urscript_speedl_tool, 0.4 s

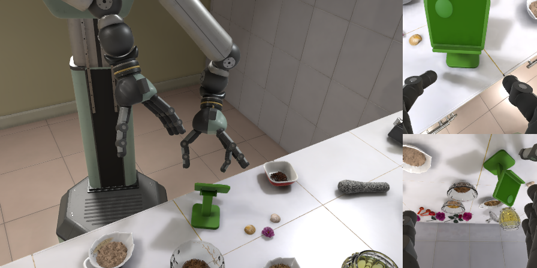R -83 502 649, 36 82 -46, 75 4 66, 126, tips 0 -75 145, 23 74 147, 0 74 147, -23 74 147. L 53 618 701, -6 68 -73, -100 1 8, 79, tips 0 50 145, 23 -102 129, 0 -47 147, -23 -102 129. Camera 718, 4 60 80, 100 -7 0

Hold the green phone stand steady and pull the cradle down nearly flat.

speedl(in_tool([0.001, 0.000, 0.001, 0.00, 0.00, 0.00]), a=5) # right
rq_move(0) # right
set_thumb([0.000, 0.000, 0.000]) # right
set_index([0.000, 0.000, 0.000]) # right
set_middle([0.000, 0.000, 0.000]) # right
set_ring([0.000, 0.000, 0.000]) # right
speedl(in_tool([-0.009, -0.029, 0.154, 0.01, 0.00, -0.01]), a=5) # left
rq_move(93) # left
set_thumb([0.000, 0.005, 0.000]) # left
set_index([0.000, -0.001, -0.003]) # left
set_middle([0.000, -0.004, 0.000]) # left
set_ring([0.000, -0.001, -0.003]) # left
